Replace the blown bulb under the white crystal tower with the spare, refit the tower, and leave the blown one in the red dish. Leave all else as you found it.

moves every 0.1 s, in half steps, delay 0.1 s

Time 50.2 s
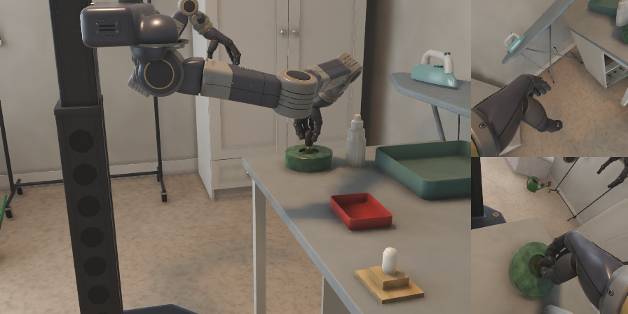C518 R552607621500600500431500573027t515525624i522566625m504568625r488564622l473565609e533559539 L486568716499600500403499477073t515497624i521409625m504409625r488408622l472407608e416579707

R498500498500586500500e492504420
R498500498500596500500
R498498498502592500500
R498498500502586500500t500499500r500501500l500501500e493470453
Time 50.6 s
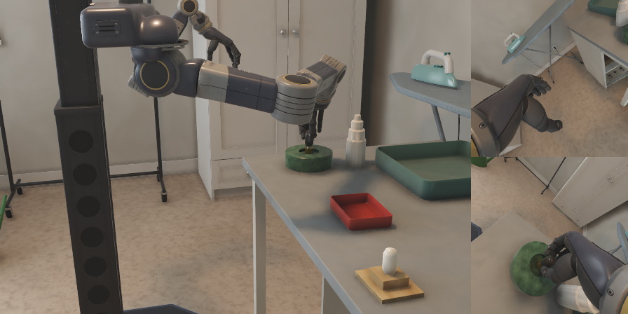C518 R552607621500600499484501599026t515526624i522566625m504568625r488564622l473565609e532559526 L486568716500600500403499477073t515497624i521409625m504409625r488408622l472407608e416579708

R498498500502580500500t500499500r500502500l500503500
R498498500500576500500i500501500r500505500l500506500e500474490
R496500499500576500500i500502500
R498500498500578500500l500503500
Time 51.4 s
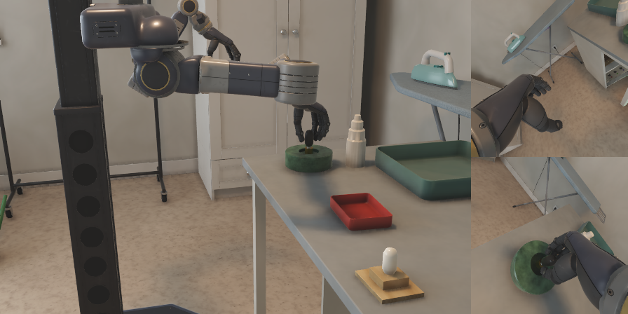C518 R552607621500600499588500547027t515526624i522568625m504568625r488569622l473571609e533551528 L486568716500600500403499477073t515497624i521409625m504409625r488408622l472407608e417579708

R502498500500610498500e501510611
R500500498498610500500e493508612
R500500498498610500500t500501501i499499501m500498500r500498500l500498500
R497502496498610500500t501502500i499500500m500499500e479492602
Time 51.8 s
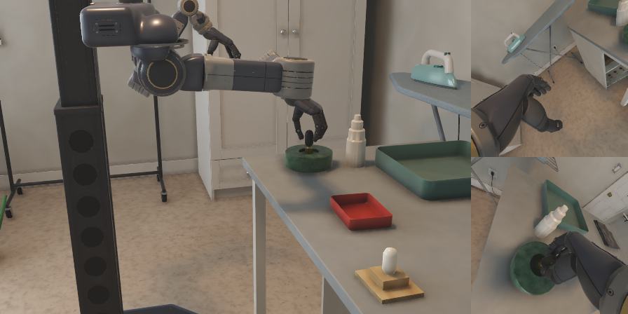C518 R552607622501600500594499467027t515526624i522568625m504568625r488569622l473571609e534552550 L486568716499600500403499477073t515497624i521409625m504409625r488408622l472407608e416579707

R497502494498608500500t500501500i500499500m500498500e476458595
R499496496500580500500t500505500i500494500m500499500r500495500l500495500e480456566 Le500498500
R498496498502542500500i500495500l500495500e489470536
R497498496500510500500i499500500e494476511
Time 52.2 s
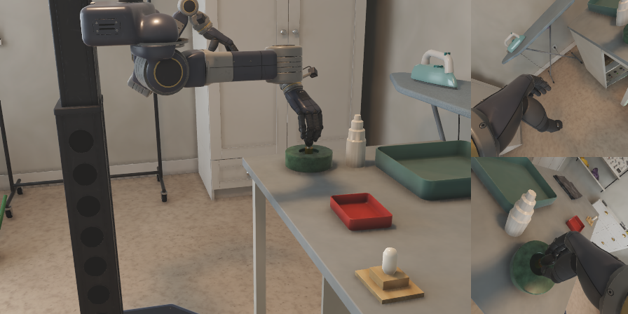C518 R553607622501600499553499415023t515529624i521566626m504567626r488565622l473567609e529547568 L486569716499600500403499477073t515497624i521409625m504409625r488408622l472407608e416579707

R498498498500486500500i500497499m500498499r500496500l500496500e500476500
R496498499500450502500t501507498i500494498m500497499e510470470
R498498498500414502500t501512495i500490497m500495498
R498498498500396500500t501510497i499491498m500496499e520472422
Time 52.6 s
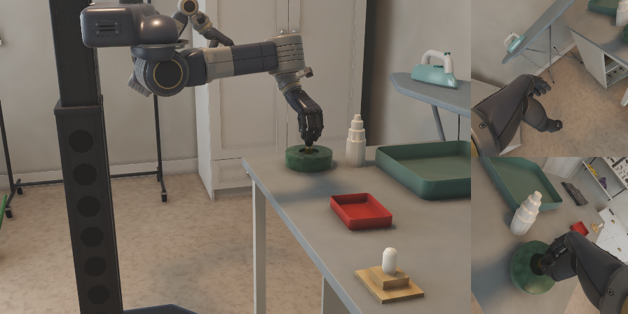C518 R552607622500600500571500430019t515531624i521565625m504566625r488560622l472562609e530541567 L486568716499600500403499477073t515497624i521409625m504409625r488408622l472407608e416579708

R495498497500392500500t501511497m500496499
R495498497500392502500t502512497i499491498
R496498499500392502500t502513496e507488398
R496498499500394500500t502514496i500489497m500494499r500499500l500499500
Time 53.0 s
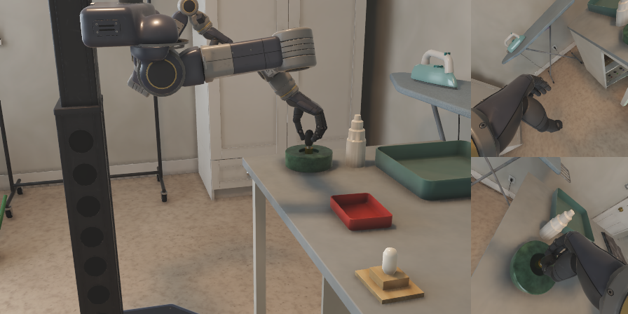C518 R552607622500600499600500495018t515532624i521565626m504565625r488560622l472562609e534536547 L486568716500600500403499477073t515497624i521409625m504409625r488408622l472407608e416579707

R495498497502396500500r500498500l500498500e493500404
R497498496502408502500
R498498498502422502500e491506445
R498498498500430502500
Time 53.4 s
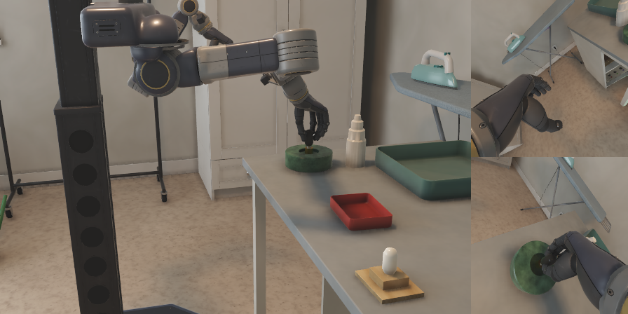C518 R552607621501600499571501571017t515532624i521564626m503565626r488558622l472560609e533535528 L487568716499600500403499477073t515497624i521409625m504409625r488408622l472407608e416579707

R498498498500434502500
R500498498502434502500
R500498498502434500500
R498498498502432500500
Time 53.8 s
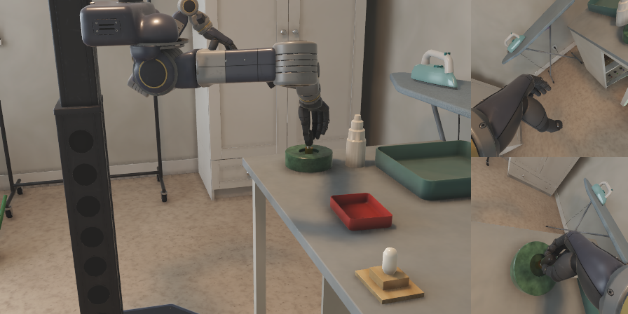C518 R552607621500600499527501596017t514531624i521563625m503564626r488558622l472560609e532540521 L486568716499600500403499477073t515497624i521409625m504409625r488408622l472407608e416579707

R498498500500422500500e502590524
R498498500500414500500e501596548
R498500498500406502500
R498498498498398502500t501515496i499492498m501496498
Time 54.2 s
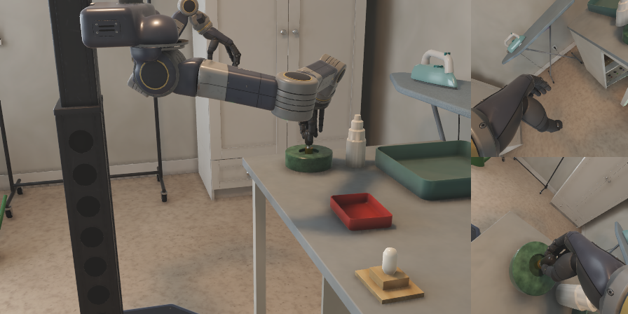C518 R552607621501600499477501597017t515531624i521563625m503563626r488558622l472560609e532558525 L486568716500600500403499477073t515497624i521409625m504409625r488408622l472407608e416579707

R496494499500424500500
R496492499500466500500t501513496
R496492499i499494498m500497498
Rt500511496
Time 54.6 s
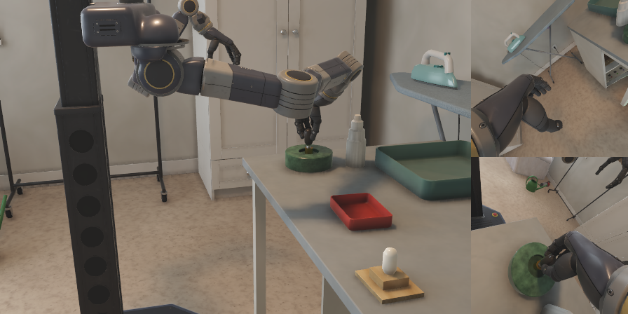C518 R552606621500600500431500572017t515531624i521563626m504564626r488558622l472560609e533559539 L487568716499600500403499477073t515497624i521409625m504409625r488408622l472407608e416579707

Rt500508498i500495499m500497499
Rt500509498i500494498
Rt501511497i500493498m501496499
R497488496500504500500
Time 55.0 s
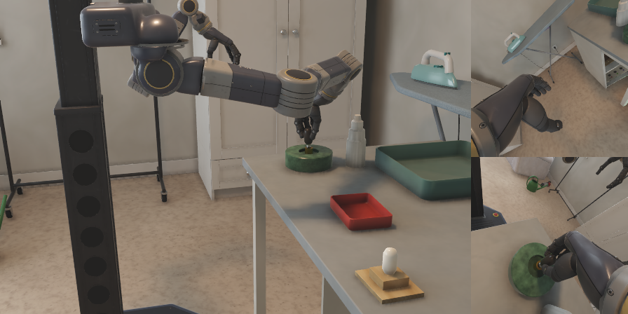C518 R552606621500600500431500572018t514531624i521563626m504564625r488558622l472560609e533559539 L486568716499600500403499477073t515497624i521409625m504409625r488408622l472407608e416579707

R497474496502508502500
R499462492507516503500e500490472
R502456486511526504500e499490456
R506468471513532504500
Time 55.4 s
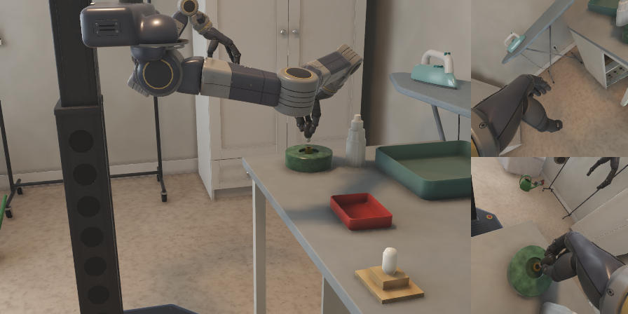C518 R552600620499600503438497579018t514531624i521563626m504564626r488558622l472560609e533557536 L486568716500600500403499477073t515497624i521409625m504409625r488408622l472407608e416579707

R507484456513534504500
R510496444513534504500
R511500440513534506500
R511502440511532506500e466524426
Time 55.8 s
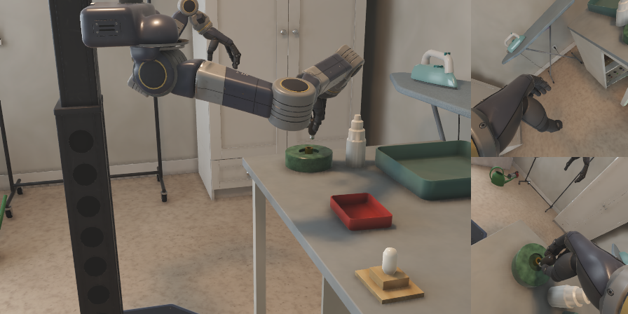C518 R554596611497599513461487591018t514531624i522563626m504564626r488558622l472560609e530561520 L486568716499600500403499477073t515497624i521409625m504409625r488408622l472407608e416579707

R511502440511532506500e460522427
R511502440513532504500e455528432
R511502438513534504500e452528437
R511502438511534506500
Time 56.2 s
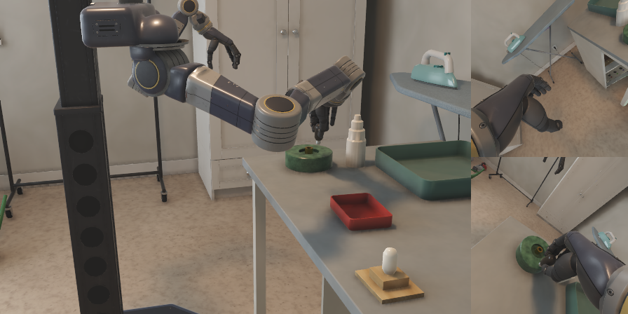C518 R557597598498597523485477596018t514531624i522563626m504564626r488558622l472560609e521567503 L486568716500600500403499477073t515497624i521409625m504409625r488408622l472407608e416579707

R511502440511532506500
R511502442511532504500i499494498
R511502440511532504500e440524455
R509502440513534504500t502511497e439522459
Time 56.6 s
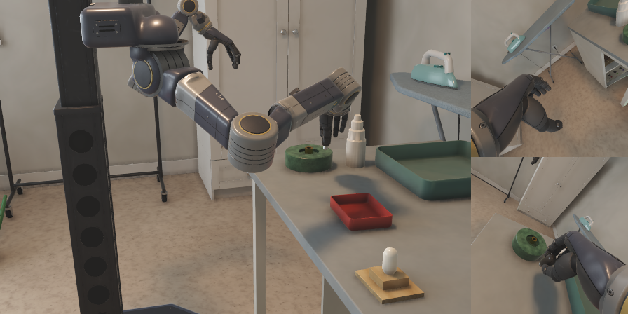C518 R559597587500595530508470595018t514531624i521563626m504564626r488558622l472560609e509573491 L486568716499600500403499477073t515497624i521409625m504409625r488408622l472407608e416579708

R509502440513534504500e438524465
R509502440511532504500e441524473
R511502442511532506500e442522477
R511502442511532506500e442520481
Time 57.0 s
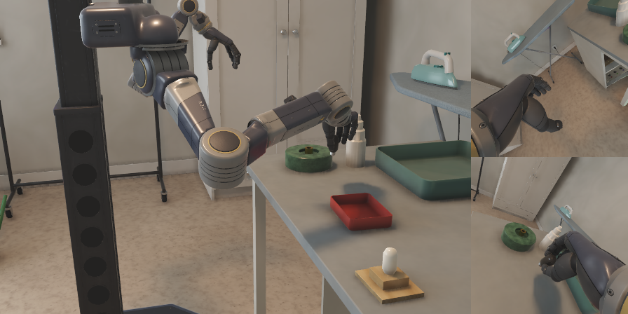C518 R562598573506592539535461585018t515531624i521564625m504564626r488558622l472560609e495578483 L486568716499600500403499477073t515497624i521409625m504409625r488408622l472407608e416579708

R509502442511532504500e441520483
R509504442513534504500e441520487
R509502442513534504500e444518490
R509502440511532504500e448516494
